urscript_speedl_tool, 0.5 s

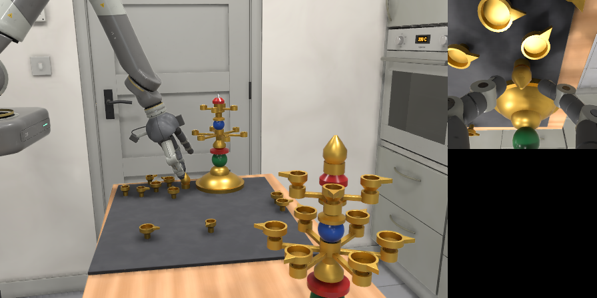R -137 368 1205, 34 94 1, -3 0 100, 39, tips 0 -32 176, 30 124 157, 0 30 178, -30 125 157. Base. Camera 438, 0 25 97, 100 2 0

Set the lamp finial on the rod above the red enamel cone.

speedl(in_tool([0.001, 0.001, 0.033, 0.00, 0.00, 0.00]), a=5)
rq_move(198)
set_thumb([0.000, 0.008, -0.001])
set_index([0.000, 0.000, 0.000])
set_middle([0.000, -0.009, 0.000])
set_ring([0.000, 0.000, 0.000])
set_base([0.000, 0.000, 0.000])
